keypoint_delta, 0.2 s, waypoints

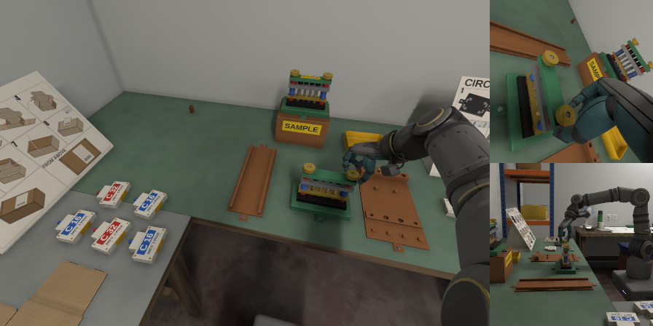R 266 413 397, 0 100 -2, -44 2 90, 20, tips 12 17 105, 12 62 105, 5 36 62. Base. Camera 1346, 0 69 73, 100 0 0

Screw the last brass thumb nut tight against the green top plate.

R499498500512501522486500486t499499500i500500500m500501500 B500500500
